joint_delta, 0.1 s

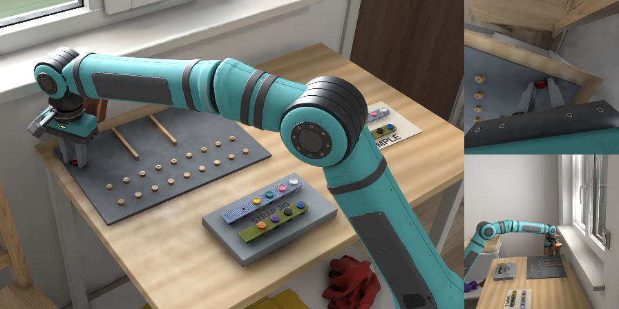R joints -9 33 71 0 76 85, 955 147 22, 0 0 -100, 97 25 0, 25. Base. Camera 91 809 923, 43 -64 -64, -81 -59 4

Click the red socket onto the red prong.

R500500499500501500475 B500500500
